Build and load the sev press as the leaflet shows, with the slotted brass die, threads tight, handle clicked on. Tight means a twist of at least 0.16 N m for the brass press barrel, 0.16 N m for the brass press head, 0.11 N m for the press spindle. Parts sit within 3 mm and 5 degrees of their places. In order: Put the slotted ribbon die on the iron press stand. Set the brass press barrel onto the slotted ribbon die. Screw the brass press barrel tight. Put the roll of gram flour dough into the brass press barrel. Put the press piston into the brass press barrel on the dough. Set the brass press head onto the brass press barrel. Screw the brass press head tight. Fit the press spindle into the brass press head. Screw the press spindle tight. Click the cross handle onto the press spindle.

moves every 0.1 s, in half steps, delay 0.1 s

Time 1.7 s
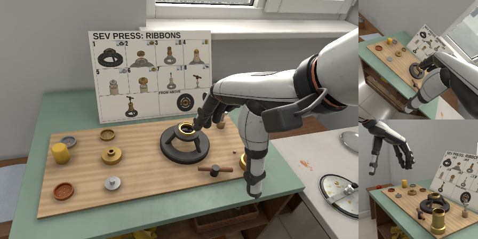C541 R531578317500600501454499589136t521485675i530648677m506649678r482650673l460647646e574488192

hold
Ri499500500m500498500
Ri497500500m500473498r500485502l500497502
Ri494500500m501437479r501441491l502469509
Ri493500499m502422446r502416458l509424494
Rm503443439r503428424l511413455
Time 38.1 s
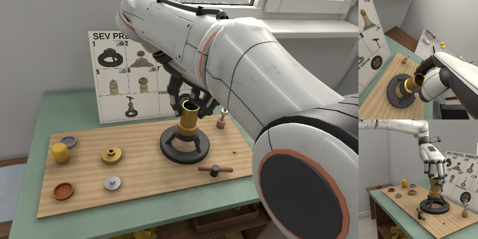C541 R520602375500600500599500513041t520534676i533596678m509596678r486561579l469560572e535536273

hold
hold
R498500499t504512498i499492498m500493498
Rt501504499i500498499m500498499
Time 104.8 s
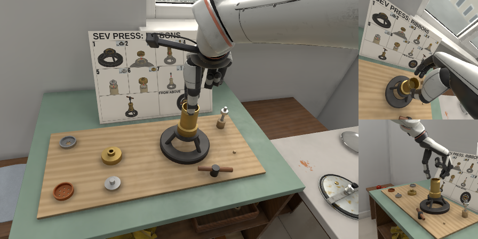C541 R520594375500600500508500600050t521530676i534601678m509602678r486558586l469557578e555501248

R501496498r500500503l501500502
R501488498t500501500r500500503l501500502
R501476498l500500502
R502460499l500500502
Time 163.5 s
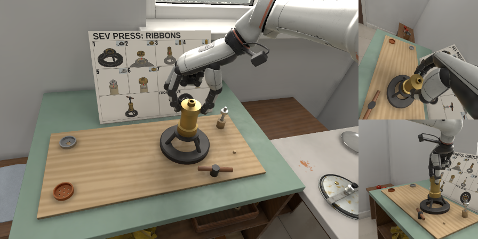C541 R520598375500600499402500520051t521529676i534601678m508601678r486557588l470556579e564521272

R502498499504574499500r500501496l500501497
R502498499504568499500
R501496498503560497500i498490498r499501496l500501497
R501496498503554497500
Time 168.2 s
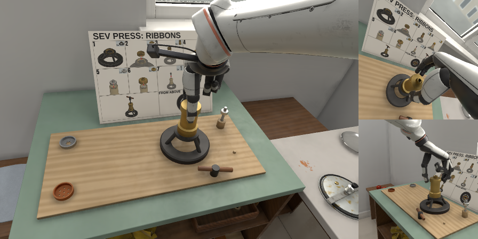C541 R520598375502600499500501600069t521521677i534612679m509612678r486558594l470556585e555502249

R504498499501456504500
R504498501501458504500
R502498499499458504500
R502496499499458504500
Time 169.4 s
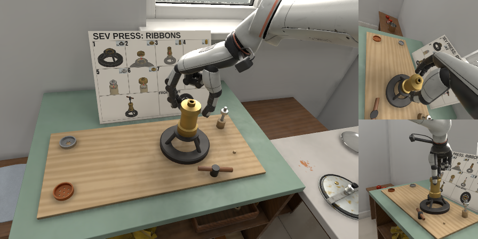C541 R520598375501600501408501538069t521521677i534612679m509612678r486558594l470556585e564512264

R501500498497440503500
R503498497497462503500
R501498498496488501500
hold
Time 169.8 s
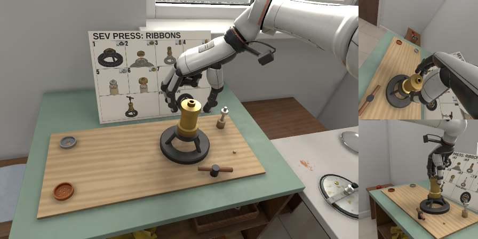C541 R520598375500600501400500503069t521521677i534612679m509612678r486558594l470556585e564525276

hold
hold
Rt500501500i500498500
Rt500505500i500494500m500495500
hold
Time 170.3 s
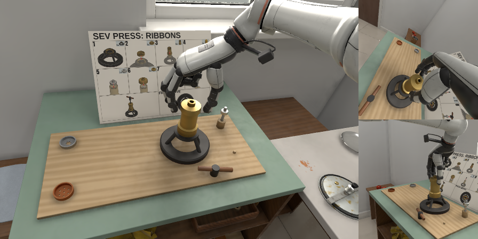C541 R520598375500600500400500503069t521521677i534611679m509612678r486558594l470556585e564527277

Rt500505500i500494500m500495500
Rt500504500i500493500m500495500
Rt500504500i500493500m500495500
Rt500504500i500493500m500495500
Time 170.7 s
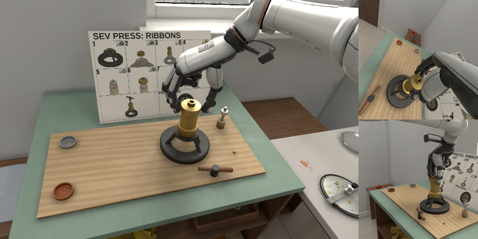C541 R520598375500600500400500503057t521527677i534603679m509606678r486558594l470556585e564527277

Rt500499500i500498499m500495500
Rt500502500i500496499m500499500
Rt501510499i499493499m500497499r500500498l501500498
Rt501518497i499490498m500495498r499500496l501500496
Rt502521495i499488497m500492497
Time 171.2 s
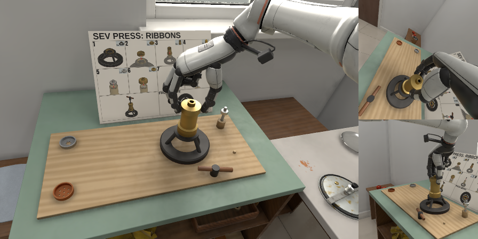C541 R520598375500600500400500503052t521528677i534601679m509602678r486558593l470556584e564527277

Rt501520496r500500496l501501496
R499498498500518500500t501520496i498486497m500491497r500500496l501501496
R499498498500546500500m500491498r500501496
R501498498502564499500t502520496r500501496l500501497
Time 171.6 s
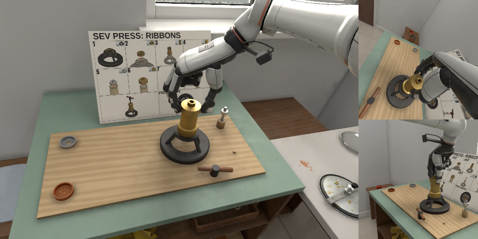C541 R520598375500600499401500514050t521529677i534600678m509601677r486557587l470557579e564525275

R501498498502570499500r500501496l500501497
R501498498502574499500
R501498498503570497500r500501496l500501497
R501498498503560497500
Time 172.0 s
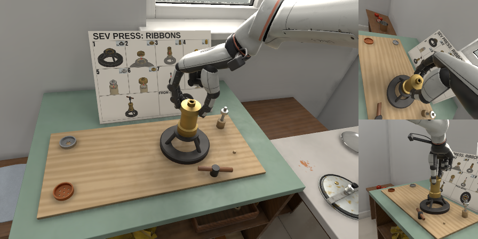C541 R520598375499600498418500557050t521529676i534600678m509601678r486558583l470558575e564510262

R501498498503552497500
R501500498501548498500r499502498l500501498
R501500498501546498500
R501498498501544498500
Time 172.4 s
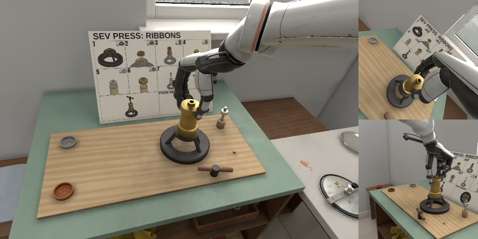C541 R520598375499600499452500587050t521529677i534600678m509601678r486560580l469559573e561503253

R501500496501544496500
R499500496501544496500
R499500498501544496500
R501500498499546498500
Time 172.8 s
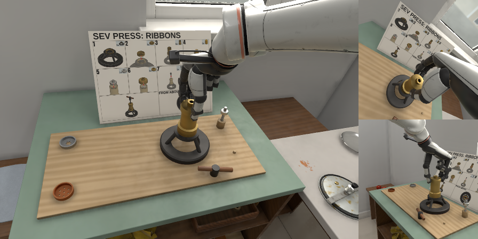C541 R520598375499600500483500599050t521529676i534600678m509601678r486560579l469559572e559501249

R501498498499546498500
R501498498499548496500
R499498498499556496500
R499498496499572496500
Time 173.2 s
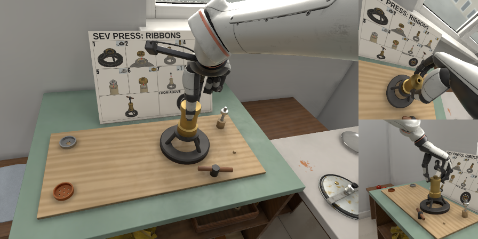C541 R520598375499600500519500598050t521529677i534600678m509601678r486560579l469559572e555502249

R501498496499584496500t504521496
R499498498499584496500
R499498498499582496500
R499498496499574496500
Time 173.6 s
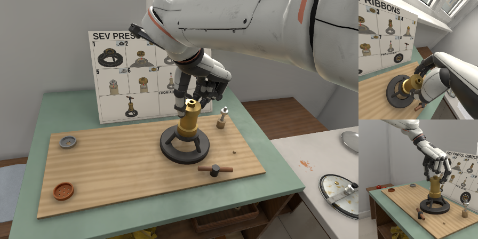C541 R520598375499600501571500570050t522529677i534600678m509601678r486560579l469559572e546509255

R499498498498570499500
R499498498498560499500
R498498499498534499500
hold
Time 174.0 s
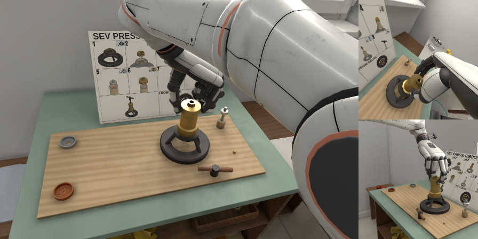C541 R520598375500600501596500530050t521529677i534600678m509601678r486560579l469559572e538524267

hold
Rt503519497i498488498
Rt501508499i499495499m500496499
Rt500499500i500501500m500501500
Rt500499500
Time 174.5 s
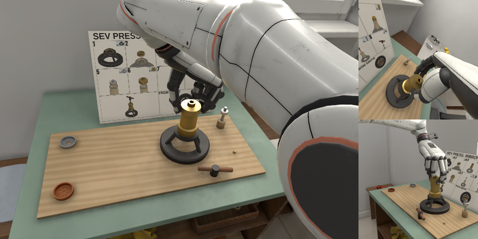C541 R520598375500600500596500528051t521528677i534601679m509601678r486560579l469559572e537527269

Rt500498500i500501500m500502500
Rt500498500i500501500m500502500
Rt500496500i500503500m500503500
R501498498t500493500i499511499m500509499r500500504l501498505
Rt500495500i499511499r500498505l500498504
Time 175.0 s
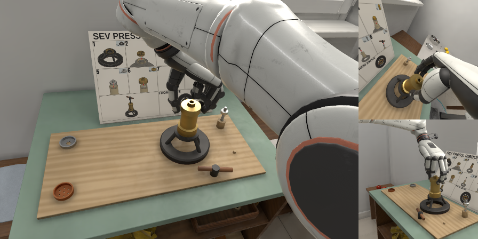C541 R520598375500600500596500529058t521526677i534604679m509605678r486560579l469559572e537527269

Ri499506500m500505500r500497510l501497508
Ri500499500r500499506l500499505
R502498499500480500500i500498500r500500505l501500505
R502498499500452500500t500501500r500500503l501500502
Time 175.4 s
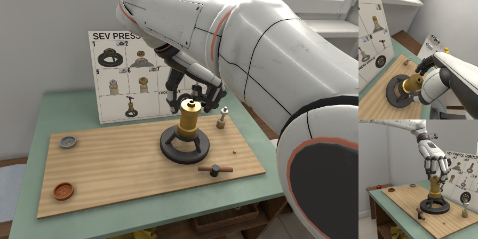C541 R520598375500600500596500529071t521521677i533614678m509613678r486558587l469556579e537527269

R503496495501434502500r500500503l501500502
R503496495501426502500r500500503l500500502
R501496498501422502500r500499502l500500502
R502498499501416502500r500499502
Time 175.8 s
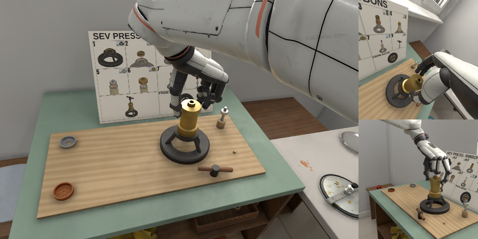C541 R520598375501600499574500567069t521521677i533612678m509612678r486558592l469556583e543513259

R501498498501412504500l501499501
R501496498504422505500l501499501
R501496498504438505500
R501496498501450504500
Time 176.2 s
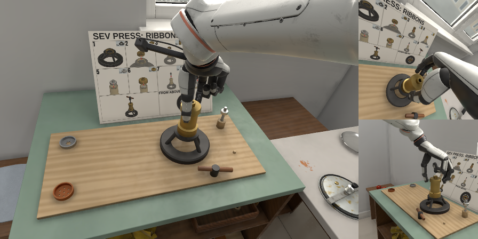C541 R520598375501600498527501596069t521521677i533612678m509612678r486557594l470556584e553503250

R504498499501452504500
R504496499501454504500
R504496499501458504500
R502498499501458502500
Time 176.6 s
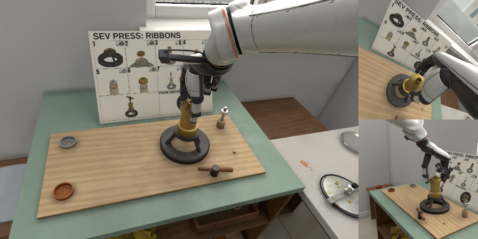C541 R520598375501600500484501599069t521521677i533612678m509612678r486557594l470555585e557501249

R502498499501456502500
R502498499499456504500
R502496499499454504500
R500498500499452504500
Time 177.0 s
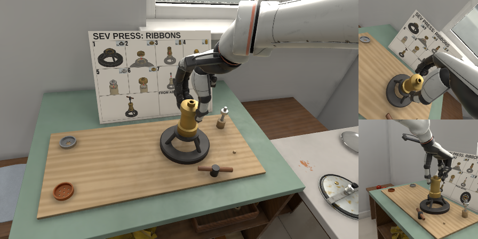C541 R520598375501600500453501588069t521521677i533612678m509612678r486557594l470555585e560503252

R501498498499450504500
R501498498499444502500
R502498499499434502500
R500500500499428502500
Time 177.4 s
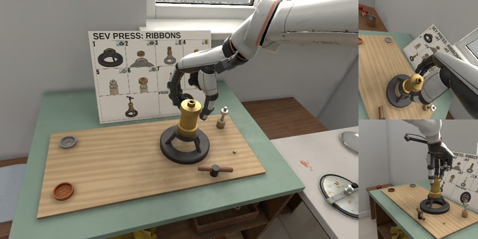C541 R520598375501600500427500568069t521521677i533612678m509612678r486557594l470555585e563507258

R502500499499428502500
R501498498497430503500
R501500498497446503500
R501500498496474501500
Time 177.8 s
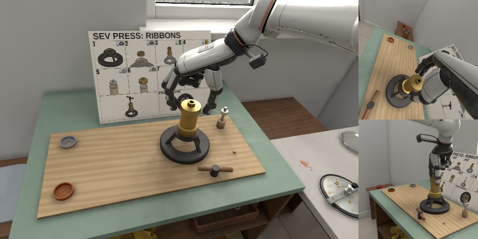C541 R520598375501600502401500515069t521521677i533612678m509612678r486557594l470555585e564521272

R501498496496492501500
hold
hold
Rt500505500i500495500m500495500
